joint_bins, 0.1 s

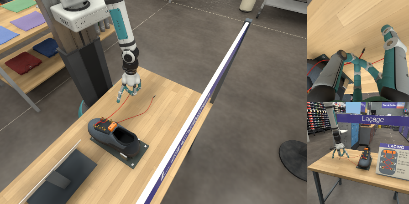R joints 5 51 113 -34 16 13, 514 -77 88, 3 -15 -99, 97 25 -1, 0, tips 0 -6 135, 89 -29 145, 5 3 136, -6 5 137, -89 -29 145. Torso joints 859. Base. Camera 1028 -482 849, -39 46 -80, 76 65 0

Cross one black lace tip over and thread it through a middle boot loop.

132 132 125 151 127 102 0 128 128 128 128 128 128 128 128 128 128 128 128 128 128 128 128 128 128 128
